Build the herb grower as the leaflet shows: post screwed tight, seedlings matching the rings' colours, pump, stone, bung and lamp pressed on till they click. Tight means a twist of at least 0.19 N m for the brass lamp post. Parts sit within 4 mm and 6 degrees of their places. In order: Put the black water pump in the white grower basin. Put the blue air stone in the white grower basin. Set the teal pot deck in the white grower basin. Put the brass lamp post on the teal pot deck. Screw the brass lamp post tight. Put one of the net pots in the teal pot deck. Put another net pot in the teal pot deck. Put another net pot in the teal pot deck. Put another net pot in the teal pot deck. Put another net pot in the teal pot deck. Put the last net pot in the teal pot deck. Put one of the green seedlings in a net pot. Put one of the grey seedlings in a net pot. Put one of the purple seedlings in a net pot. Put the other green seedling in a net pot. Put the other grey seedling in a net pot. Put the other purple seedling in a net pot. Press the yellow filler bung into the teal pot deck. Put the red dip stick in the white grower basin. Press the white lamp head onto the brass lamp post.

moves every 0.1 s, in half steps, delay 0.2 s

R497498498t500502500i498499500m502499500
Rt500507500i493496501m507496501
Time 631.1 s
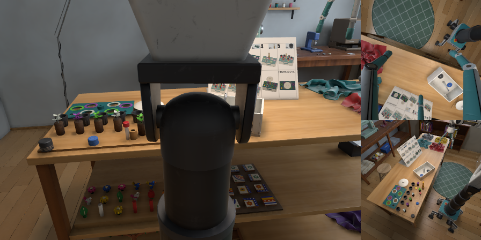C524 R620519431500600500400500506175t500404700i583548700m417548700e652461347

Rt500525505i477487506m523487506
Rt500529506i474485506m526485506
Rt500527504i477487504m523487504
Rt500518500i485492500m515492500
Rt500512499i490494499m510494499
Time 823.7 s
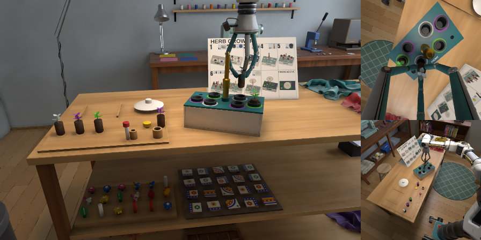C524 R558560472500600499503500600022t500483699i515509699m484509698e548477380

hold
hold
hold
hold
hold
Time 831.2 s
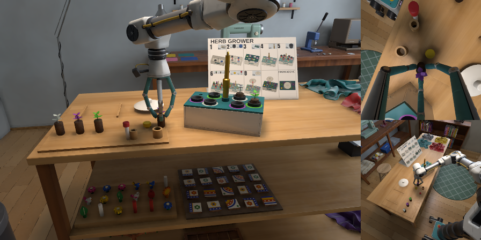C524 R485590458500600500489500599026t500481699i517510700m483510699e538494386

hold
Ri495497499
Rm505497499
hold
hold
R499494497
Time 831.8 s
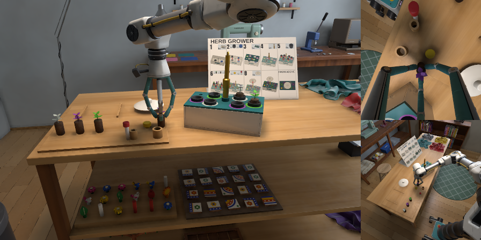C524 R485590457500600500489500599024t500482699i516509699m483509699e538494386

R499476497t500504499i495497498
R500454496
R507428492i494497498m505497498
R523414483
R555420469t500504499
R587438453e564444437
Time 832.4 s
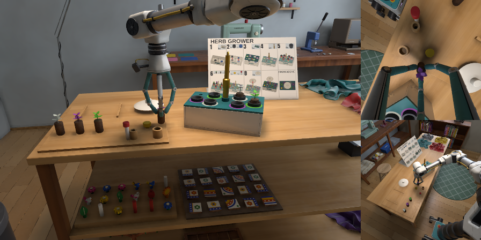C524 R485584457500600500489500599024t500482699i515509699m484509699e539492385

R612454449e569438424
R625460455i495496498e564440421
R631462469
R633462482
R634460499
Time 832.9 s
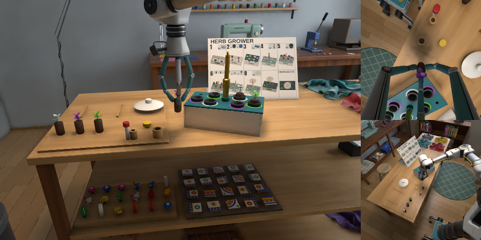C524 R503571449500600500489500599023t500482699i515509699m484509699e552480373

R635460511
R635460522
R630464527
R615476525
R594490522
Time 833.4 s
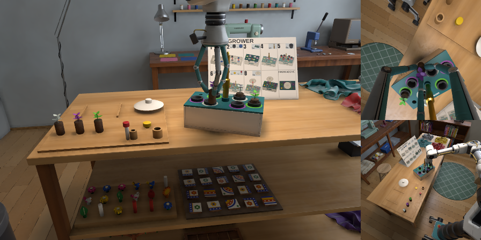C524 R532564449500600500489500599023t500482699i515508699m484509699e558472362

R562512513
R533524507t500505499i494498499
R511522502
hold
hold
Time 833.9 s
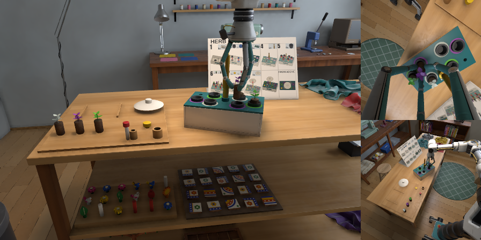C524 R551563454500600500489500599023t500483699i515509699m484509699e558472363

R498498496i495496498m506496498
hold
R498500496
R498510496
R498522496
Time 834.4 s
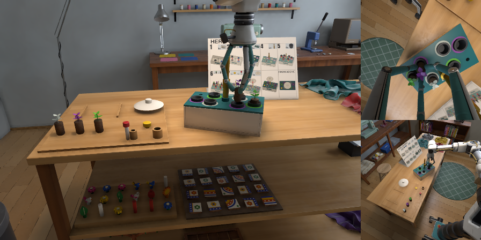C524 R552565454500600500489500599023t500483699i515509699m484509699e558473363

R498532496
R499534497
R499536497
R498534496
R495524497
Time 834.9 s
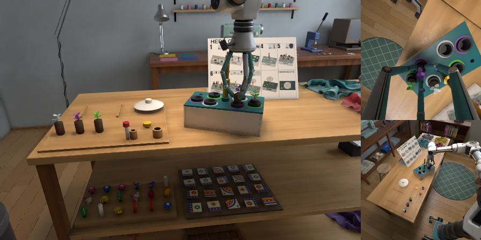C524 R552571454500600500489500599023t500483699i515509699m484509699e557475364

hold
hold
R499498497
hold
Rt500503499i496498499m505498499
Rt500501500i499499500m502499500
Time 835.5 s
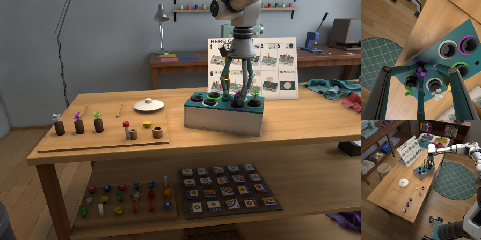C524 R552575454500600500489500599022t500483699i515509699m484509699e557476365

Rt500499500i501500500m499500500
Rt500498500i501501500m499500500
Rt500498500i502501500m498501500
Rt500497500i502502500m498501500
Rt500493500i506503500m494503500
Rt500488500i510506500m490506500
